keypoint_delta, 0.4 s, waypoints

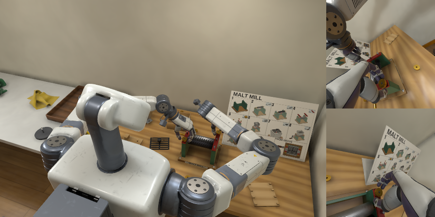R 252 904 917, 0 100 0, 87 0 50, 31, tips 15 24 124, 24 69 125, 6 69 125, -10 40 62, -22 39 56. L 76 905 876, 0 100 1, -98 0 18, 29, tips 15 -25 124, 24 -70 126, 6 -68 125, -10 -41 60, -21 -40 54. Base. Camera 1780, -2 63 78, 100 3 0

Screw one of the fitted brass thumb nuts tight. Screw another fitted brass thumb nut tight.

R500501500525499483476499516t500500500i500499500m500500500r500500504l500500504 L500500499500500467500500529t500499500m500500500r500501505l501501506 B500500500
